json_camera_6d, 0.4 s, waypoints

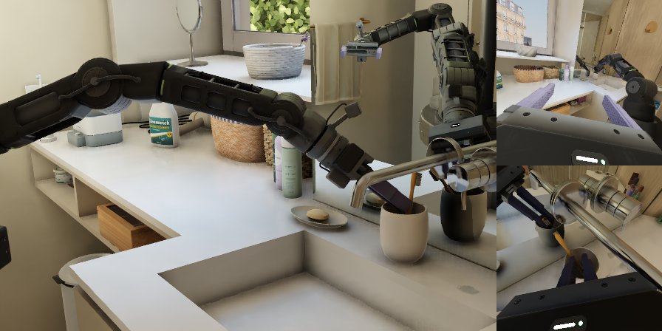R 274 67 1150, 79 61 4, 7 -3 -100, 16. L -729 -143 1563, 98 8 -18, -19 34 -92, 110. Camera 490, -4 -96 -27
{"right": {"position": [0.274, 0.067, 1.150], "rotation": [0.605, -0.794, 0.062, 0.067, -0.026, -0.997], "gripper": 0.016}, "left": {"position": [-0.729, -0.143, 1.563], "rotation": [0.012, -0.938, -0.347, -0.193, 0.339, -0.921], "gripper": 0.110}}

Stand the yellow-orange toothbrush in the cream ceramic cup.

{"right": {"position": [0.265, 0.055, 1.151], "rotation": [0.607, -0.792, 0.062, 0.058, -0.034, -0.998], "gripper": 0.056}, "left": {"position": [-0.730, -0.143, 1.562], "rotation": [0.011, -0.937, -0.348, -0.192, 0.339, -0.921], "gripper": 0.110}}
